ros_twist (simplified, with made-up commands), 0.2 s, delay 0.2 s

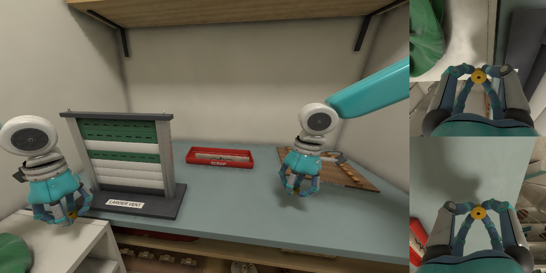R 430 -343 74, 1 0 -100, -42 91 0, 21, tips 0 -17 122, 19 0 123, 0 17 123, -16 0 123. L 476 257 60, 1 1 -100, 92 39 1, 21, tips 0 19 122, 16 0 123, 0 -16 122, -18 0 122. Base. Head -12 21. Camera 168 -19 364, 91 -19 -36, -20 -98 0

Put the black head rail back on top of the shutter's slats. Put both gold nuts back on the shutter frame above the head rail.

right_twist: {linear: {x: -0.006, y: 0.002, z: 0.151}, angular: {x: 0.00, y: -0.01, z: 0.69}}
right_gripper: {position: 0.006}
right_thumb: {thumb_x: 0.000, thumb_y: 0.000, thumb_z: 0.000}
right_index: {index_x: 0.000, index_y: 0.000, index_z: 0.000}
right_middle: {middle_x: 0.000, middle_y: 0.000, middle_z: 0.000}
right_ring: {ring_x: 0.000, ring_y: 0.000, ring_z: 0.000}
left_twist: {linear: {x: 0.000, y: -0.003, z: 0.120}, angular: {x: 0.00, y: 0.00, z: 0.58}}
left_gripper: {position: 0.006}
left_thumb: {thumb_x: 0.000, thumb_y: 0.000, thumb_z: 0.000}
left_index: {index_x: 0.000, index_y: 0.000, index_z: 0.000}
left_middle: {middle_x: 0.000, middle_y: 0.000, middle_z: 0.000}
left_ring: {ring_x: 0.000, ring_y: 0.000, ring_z: 0.000}
cmd_vel: {linear: {x: 0.000, y: 0.000}, angular: {z: 0.00}}
head: {pan: 0.00, tilt: 0.00}
